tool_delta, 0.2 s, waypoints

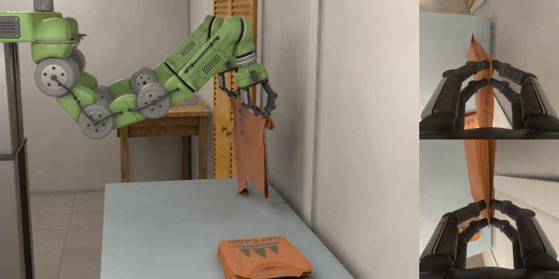R 160 292 1758, 34 94 6, 93 -34 14, 1, tips 18 -9 145, 18 8 144, -18 8 144, -18 -7 144. L 97 292 2163, 34 94 6, 93 -34 14, 1, tips 19 10 144, 18 -7 142, -18 -8 143, -18 8 144. Base. Camera 1425, 0 21 98, 100 0 0

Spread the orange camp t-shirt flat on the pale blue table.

R500483505500500500499t500524486i500467478m500467478r500532478 L500483505500500500499t500477487i500529481m500532479r500468479
